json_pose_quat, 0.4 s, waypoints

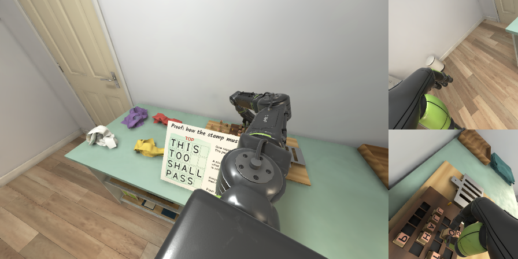R 82 -789 89, 0 0 -100, -99 -16 0, 1, tips 15 37 124, 16 61 125, 7 45 63, -10 43 56, -22 42 51. L 525 267 374, 0 0 -100, -100 0 0, 96, tips 15 12 123, 21 -106 124, 4 -106 125, -13 -107 122, -28 -104 102. Base. Head -60 40. Camera 63 -76 615, 38 -66 -65, -87 -50 0
{"right": {"position": [0.082, -0.789, 0.089], "rotation": [0.002, -0.761, 0.649, 0.001], "gripper": 0.001, "thumb": [0.015, 0.037, 0.124], "index": [0.016, 0.061, 0.125], "middle": [0.007, 0.045, 0.063], "ring": [-0.010, 0.043, 0.056], "little": [-0.022, 0.042, 0.051]}, "left": {"position": [0.525, 0.267, 0.374], "rotation": [0.001, 0.707, -0.707, 0.000], "gripper": 0.096, "thumb": [0.015, 0.012, 0.123], "index": [0.021, -0.106, 0.124], "middle": [0.004, -0.106, 0.125], "ring": [-0.013, -0.107, 0.122], "little": [-0.028, -0.104, 0.102]}, "base": [0.000, 0.000, 0.000], "head": [-1.052, 0.701]}

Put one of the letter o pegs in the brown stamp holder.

{"right": {"position": [0.080, -0.789, 0.075], "rotation": [0.002, -0.757, 0.653, 0.002], "gripper": 0.000, "thumb": [0.016, 0.047, 0.120], "index": [0.017, 0.051, 0.121], "little": [-0.021, 0.041, 0.051]}, "left": {"rotation": [0.001, 0.707, -0.707, -0.001]}, "head": [-1.050, 0.700]}
